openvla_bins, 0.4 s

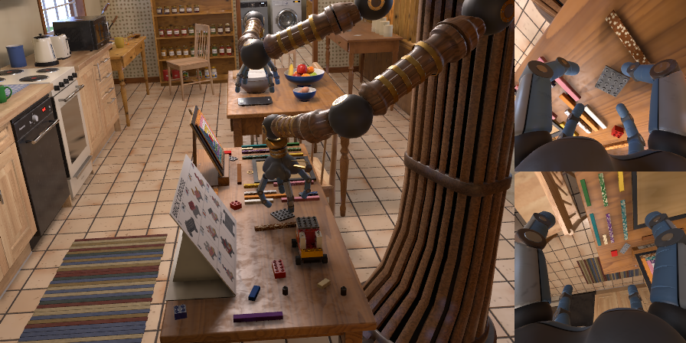R 3 -396 2262, 4 92 39, -83 25 -50, 195, tips 0 -110 179, 109 0 179, 0 109 179, -109 0 179. L 103 95 1742, 16 85 49, 19 46 -87, 108, tips 0 64 179, 63 0 179, 0 -64 179, -64 0 179. Base. Camera 1598, -4 -92 -39

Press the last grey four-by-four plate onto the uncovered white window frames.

128 128 128 128 128 128 255 128 128 128 128 128 128 128 128 128 128 128 128 121 131 124 109 83 124 142 128 128 128 128 128 128 128 128 128 128 128 128 128 128 128
